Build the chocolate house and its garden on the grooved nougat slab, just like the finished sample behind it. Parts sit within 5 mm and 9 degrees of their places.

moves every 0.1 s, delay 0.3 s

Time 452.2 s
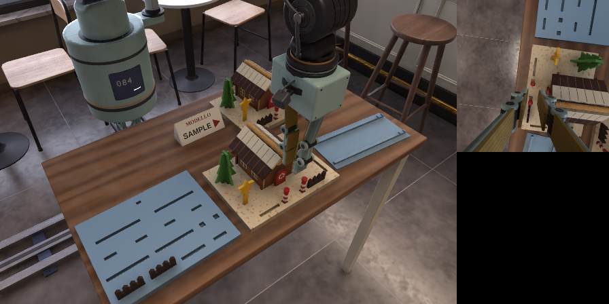C546 R532646380501600501444500583022e468497456

R453503469499500501500
R454502469
R454503469
R454503469
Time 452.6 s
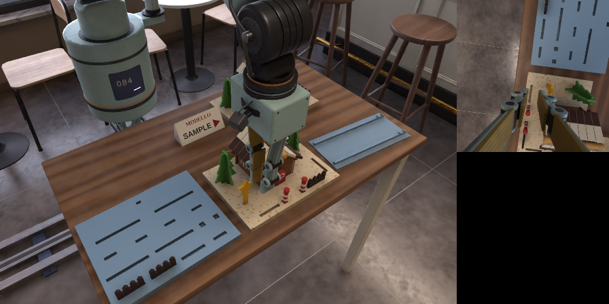C546 R513647368501600501443500582022e458497449

R453503469
R453503469499499501500
R454503469
R454505470
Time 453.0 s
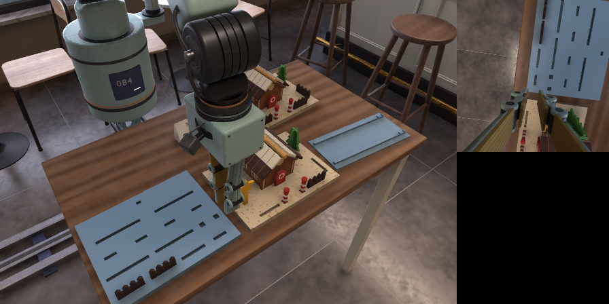C546 R494648355501600501443500582022e447498442

R455507470
R460514474
R468521479
R479525486
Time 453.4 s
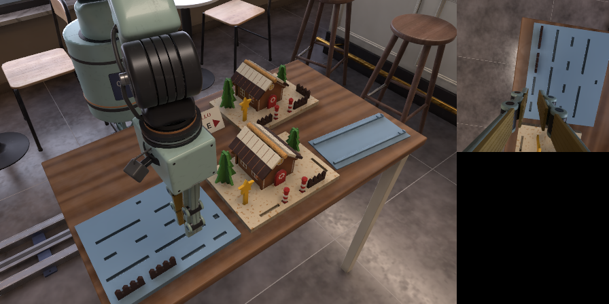C546 R475650343501600501442500582022e437501434

R488524491
R494521496
R497519498
R499512499
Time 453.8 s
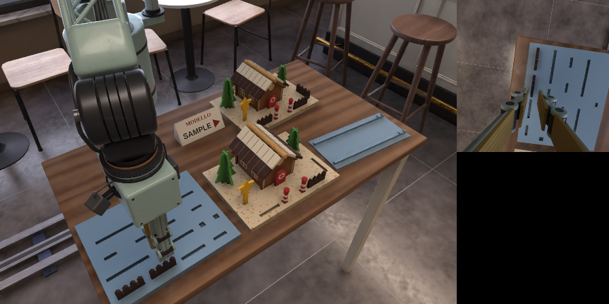C546 R465659337501600501442500582022e433507428

R500507500
hold
hold
hold
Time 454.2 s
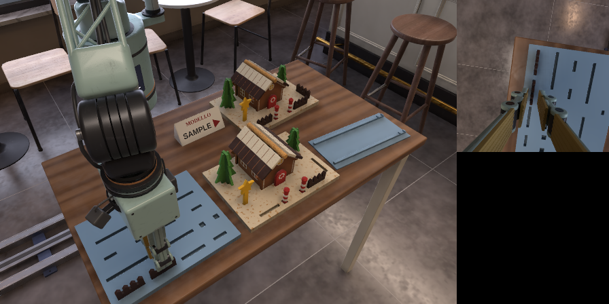C546 R464665336500600500442500582022e433510426

R501502500
R501504500
R501510500
R500515500
R500518500
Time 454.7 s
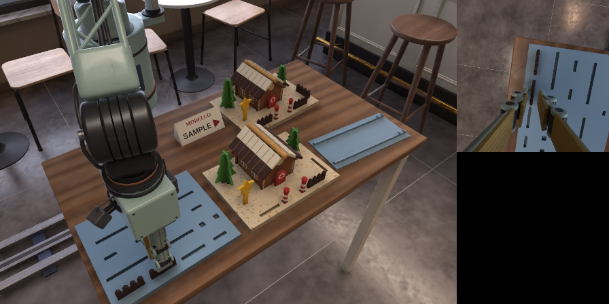C546 R464666336500600500443500582022e433510426

R500516500
R500511500
R500508500
R500505500
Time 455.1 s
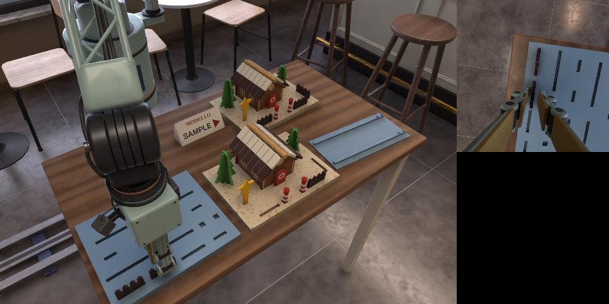C546 R464672336500600500443500582022e434514423

hold
hold
R500500500500500500478
hold
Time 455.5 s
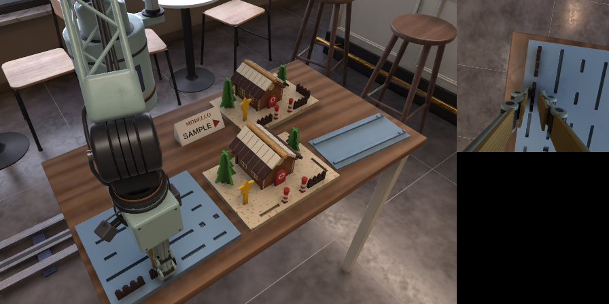C546 R464675336500600500443500582022e434515422

R500500500
hold
hold
hold
hold
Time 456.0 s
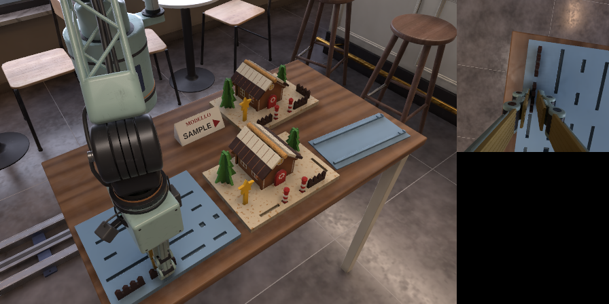C546 R464675336500600500443500582006e434515422

hold
R500497500
R500492500
R500484500
R501478501
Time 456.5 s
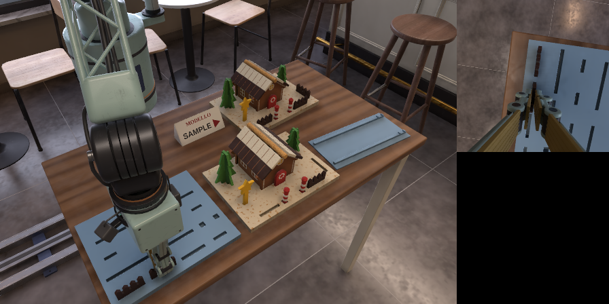C546 R464674336500600500443500582006e434515423

R504473503
R509471506
R519469512502500500500
R529468518
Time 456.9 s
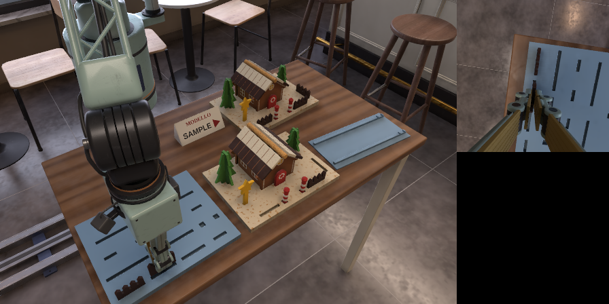C546 R465666337500600500443501582006e434510426

R537469523503500501500
R540474525504500500500
R542480526505500500500
R543483528505500499500
